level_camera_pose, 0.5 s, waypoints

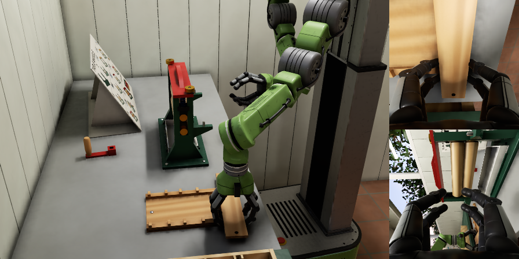R 133 585 1313, -96 0 -29, 0 100 0, 28, tips 18 -22 147, 18 22 147, -18 22 147, -18 -22 147. L 94 742 854, 0 100 0, 100 0 4, 49, tips 19 32 146, 18 -33 146, -18 -33 146, -18 32 146. Base. Camera 763, -1 49 87, 100 1 0
R533646578404500471500600500028t500500500i500500500m500500500r500500500 L523685464500600500600500504049t500500500i500500500m500500500r500500500 B500500500

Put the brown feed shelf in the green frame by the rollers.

R533646578404500472500600500028i500500499m500499500 L523680463500600500600500503034t500469489i500544482m500543482r500457481
